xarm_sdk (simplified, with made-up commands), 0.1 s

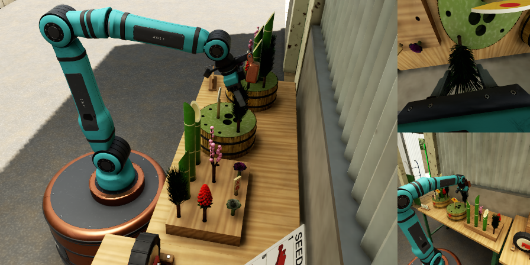R 614 -47 272, 42 -1 -91, 3 100 0, 59. Camera 525 -1152 971, -5 79 -62, 100 6 0
arm.set_servo_cartesian([614.1, -47.2, 271.7, -179.9, 25.1, 178.4])
arm.set_gripper_position(454)

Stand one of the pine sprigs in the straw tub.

arm.set_servo_cartesian([613.8, -47.7, 271.5, -179.9, 25.1, 177.9])
arm.set_gripper_position(577)
